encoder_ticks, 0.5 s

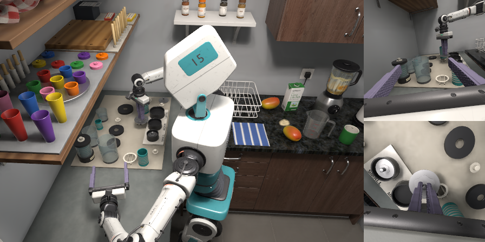R joints 100 54 -106 95 -85 81 -24, 490 -307 100, 1 0 -100, 90 -44 1, 11. L joints 91 83 -130 118 -145 -39 -152, 423 172 188, 47 -88 0, -88 -47 0, 128. Torso joints 398. Base. Camera -104 815 1105, 22 -74 -64, -96 -29 1
3185,2664,843,3126,1081,2970,1771,11,3083,2992,574,3388,397,1603,321,128,398,0,0,2048

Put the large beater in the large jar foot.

3191,2849,851,3131,1062,3004,1678,8,3082,2992,574,3387,397,1603,321,128,398,0,0,2048
